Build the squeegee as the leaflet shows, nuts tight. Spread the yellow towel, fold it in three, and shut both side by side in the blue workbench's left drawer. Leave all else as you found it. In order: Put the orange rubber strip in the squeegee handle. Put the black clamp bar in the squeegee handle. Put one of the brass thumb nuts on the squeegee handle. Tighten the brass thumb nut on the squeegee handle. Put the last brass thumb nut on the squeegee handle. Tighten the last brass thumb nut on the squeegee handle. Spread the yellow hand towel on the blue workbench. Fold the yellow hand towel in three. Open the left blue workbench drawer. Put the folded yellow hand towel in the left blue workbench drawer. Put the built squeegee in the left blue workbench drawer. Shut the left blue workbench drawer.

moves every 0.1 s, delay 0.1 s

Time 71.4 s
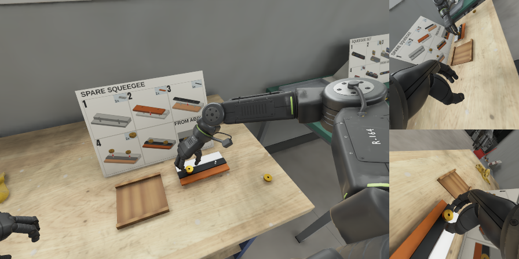C543 R493622331501600501415501447033t512516604i520562605m505562605r491534555l482533550e575552318 L409602268500600500443500418034t512484604i520438605m505438605r492466556l482467550e377560178 E480543

R499505498500431500500e437493515 Le499499501
R499508498500431500500e426480512
R499510498500431500500e414460504
R501507500501445499500e423458498
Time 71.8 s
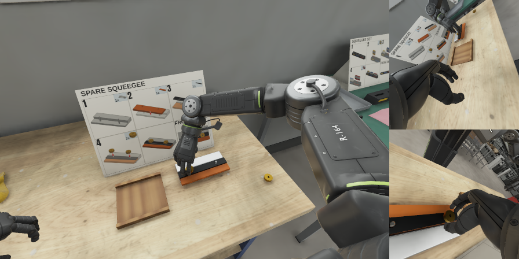C543 R493623330499600500476500403033t512516604i520562605m505562605r491534555l482533550e556551323 L409602268500600500443500418034t512484604i520438605m505438605r492466556l482467550e377560178 E480543

R502503502502466499500e448468495
R504500503
R504499502501495499500
hold
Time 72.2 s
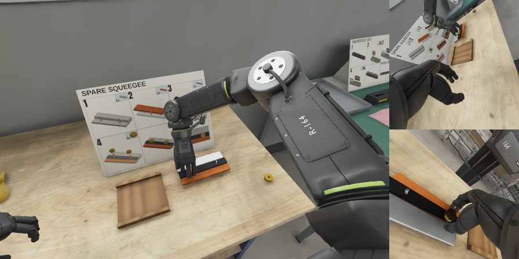C543 R493625330499600499523500403033t512516604i520562605m505562605r491534555l482533550e538541322 L410602268500600500443500418034t512484604i520438605m505438605r492466556l482467550e378559178 E480543

hold
Rt500503500i499497500m500497500
R501499498t500505500i499495500m500495500
Rm500495500
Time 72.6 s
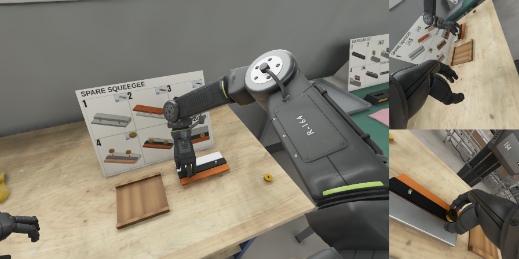C543 R493625331500600500525500403033t512516604i520562605m505562605r491534555l482533550e537541322 L409602268500600500443500418034t512484604i520438605m505438605r492466556l482467550e377559178 E480543

Rt500504500i500495500m500495500
Rt500504500i500495500m500495500
R501500499500501500500t500504500i500497500m500499500
R501500499500507500500t500502499m500498499e507504501
